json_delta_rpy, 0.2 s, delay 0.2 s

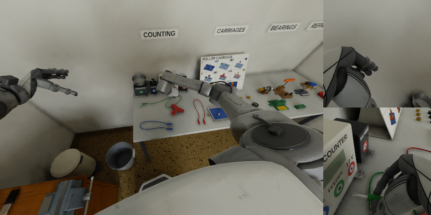R 701 -342 39, 48 0 -88, -25 -96 -14, 1, tips 18 38 122, 21 62 124, 7 48 68, -11 46 60. L 617 199 388, 36 -69 -63, -93 -27 -24, 104, tips 9 10 133, 25 -112 135, 7 -113 135, -11 -113 131. Base. Camera 127 -28 677, 58 -23 -78, -37 -93 0

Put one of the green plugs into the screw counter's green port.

{"right": {"position": {"x": 0.4, "y": 0.1, "z": 0.0}, "grip": 0.00, "thumb": {"thumb_x": -1.1, "thumb_y": -2.3, "thumb_z": 1.2}, "index": {"index_x": -1.1, "index_y": 3.0, "index_z": 1.0}}}
